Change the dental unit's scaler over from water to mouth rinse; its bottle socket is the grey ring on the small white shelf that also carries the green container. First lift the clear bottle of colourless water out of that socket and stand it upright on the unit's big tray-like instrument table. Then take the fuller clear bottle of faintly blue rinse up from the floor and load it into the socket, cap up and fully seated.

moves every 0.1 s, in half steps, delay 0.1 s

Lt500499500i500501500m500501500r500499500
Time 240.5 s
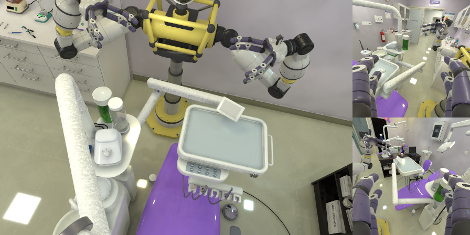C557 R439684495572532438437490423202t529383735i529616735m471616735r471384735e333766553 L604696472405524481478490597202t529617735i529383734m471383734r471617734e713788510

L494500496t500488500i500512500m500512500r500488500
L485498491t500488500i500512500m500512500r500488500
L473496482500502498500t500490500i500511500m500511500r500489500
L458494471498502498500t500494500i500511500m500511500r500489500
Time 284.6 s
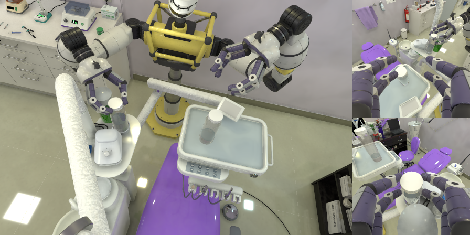C557 R448713400554559440426500433055t530461734i529542734m471548734r471454734e366757513 L567664405431559458449502586089t529558734i529443734m471443734r471558734e666722468

Rt500480500i500513500m500511500r500486500
Rt500489500i500508500m500504500r500494500
R500498502t500499500m500497500r500501500
R498492504t500502501r500503501
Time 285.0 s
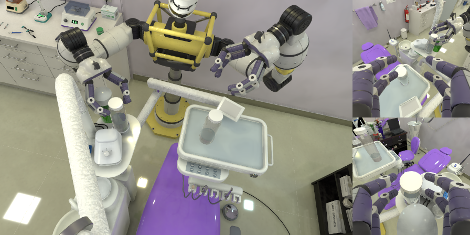C557 R447713400554559440426501433087t530442734i529555734m471559734r471442734e366757513 L567664405431559458449502586089t529558734i529443734m471443734r471558734e666722468

R494482506
R489466513
R483452521
R478442534500504500500
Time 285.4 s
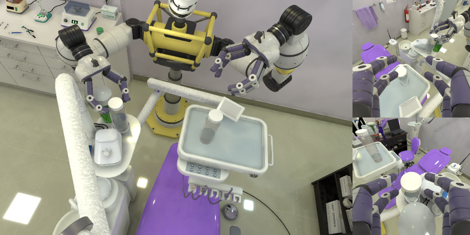C557 R446709401554559440426501433085t530444735i529555734m471556734r471444735e366754513 L567664405431559458449502586089t529558734i529443734m471443734r471558734e666722468

R475442546500510500500
R472442564498514500500
R471446580498518500500
R470448588500520500500e459470541
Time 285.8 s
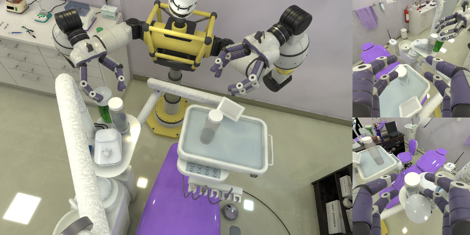C557 R440696413549558435420500440085t530444735i529555734m471556734r471444735e360747519 L567664405431559458449502586089t529558734i529443734m471443734r471558734e666722468

R472452584500520500500
R475458572500516500500
R482468555502510500500
R486480537504506500500
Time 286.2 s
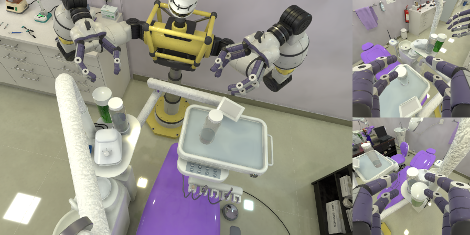C557 R434686428540556428413500451085t530444735i529555734m471556734r471444735e355742525 L567664405431559458449502586089t529558734i529443734m471443734r471558734e666722468

R492488523502504500500
R497494510
R500498500502500502500
hold
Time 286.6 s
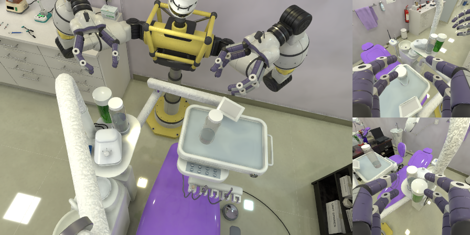C557 R432683434537556426411500455085t530444735i529555734m471556734r471444735e353739527 L567664405431559458449502586089t529558734i529443734m471443734r471558734e666722468

hold
hold
hold
hold
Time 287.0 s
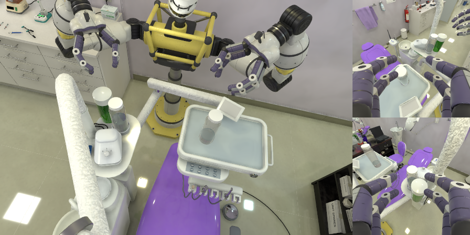C557 R432683434537557427411500455085t530444735i529555734m471556734r471444735e354738527 L567664405431559458449502586089t529558734i529443734m471443734r471558734e666722468

hold
hold
hold
hold
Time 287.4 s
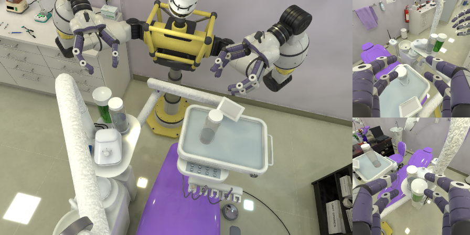C557 R432683434537557427411500455085t530444735i529555734m471556734r471444735e354738527 L567664405431559458449502586089t529558734i529443734m471443734r471558734e666722468

hold
hold
hold
hold
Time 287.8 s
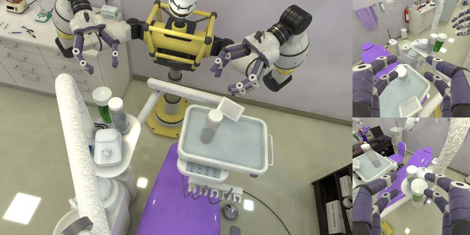C557 R432683434537557427411500455085t530444735i529555734m471556734r471444735e353738527 L567664405431559458449502586089t529558734i529443734m471443734r471558734e666722468

done
